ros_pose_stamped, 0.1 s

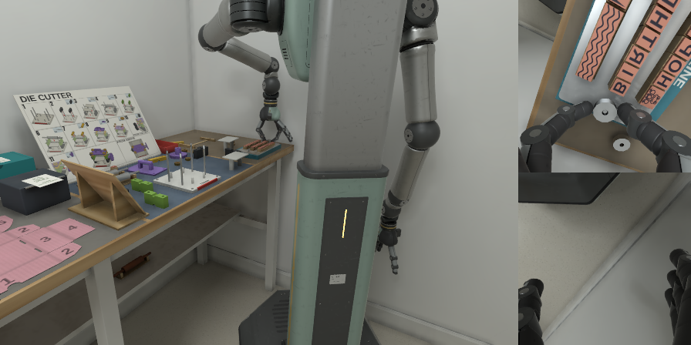R 150 -333 434, 1 -5 -100, 99 11 0, 126, tips 0 -75 145, 23 74 147, 0 74 147, -23 74 147. L 492 108 860, -1 1 -100, 24 97 1, 24, tips 0 22 145, 23 -97 133, 0 -20 146, -23 -97 134. Base. Camera -908 322 1207, 93 -11 -34, -11 -99 2
right_pose: {position: {x: 0.1504, y: -0.3332, z: 0.4335}, orientation: {x: 0.668, y: 0.743, z: -0.017, w: 0.019}}
right_gripper: {position: 0.1261}
right_thumb: {thumb_x: 0.0000, thumb_y: -0.0754, thumb_z: 0.1451}
right_index: {index_x: 0.0230, index_y: 0.0737, index_z: 0.1467}
right_middle: {middle_x: 0.0000, middle_y: 0.0737, middle_z: 0.1467}
right_ring: {ring_x: -0.0230, ring_y: 0.0737, ring_z: 0.1467}
left_pose: {position: {x: 0.4923, y: 0.1083, z: 0.8595}, orientation: {x: -0.123, y: -0.992, z: -0.005, w: 0.003}}
left_gripper: {position: 0.0245}
left_thumb: {thumb_x: 0.0000, thumb_y: 0.0225, thumb_z: 0.1448}
left_index: {index_x: 0.0230, index_y: -0.0971, index_z: 0.1333}
left_middle: {middle_x: 0.0000, middle_y: -0.0197, middle_z: 0.1463}
left_ring: {ring_x: -0.0230, ring_y: -0.0967, ring_z: 0.1337}
base: {forward: 0.0000, left: 0.0000, turn_left: 0.000}

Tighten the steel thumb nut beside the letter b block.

right_pose: {position: {x: 0.1504, y: -0.3335, z: 0.4335}, orientation: {x: 0.668, y: 0.743, z: -0.018, w: 0.019}}
right_thumb: {thumb_x: 0.0000, thumb_y: -0.0753, thumb_z: 0.1451}
right_index: {index_x: 0.0230, index_y: 0.0736, index_z: 0.1468}
right_middle: {middle_x: 0.0000, middle_y: 0.0736, middle_z: 0.1468}
right_ring: {ring_x: -0.0230, ring_y: 0.0736, ring_z: 0.1468}
left_pose: {position: {x: 0.4927, y: 0.1083, z: 0.8593}, orientation: {x: 0.023, y: -1.000, z: -0.006, w: 0.003}}
left_gripper: {position: 0.0238}
left_thumb: {thumb_x: 0.0000, thumb_y: 0.0214, thumb_z: 0.1448}
left_index: {index_x: 0.0230, index_y: -0.1025, index_z: 0.1293}
left_middle: {middle_x: 0.0000, middle_y: -0.0194, middle_z: 0.1462}
left_ring: {ring_x: -0.0230, ring_y: -0.1026, ring_z: 0.1288}
base: {forward: -0.0002, left: -0.0001, turn_left: 0.000}
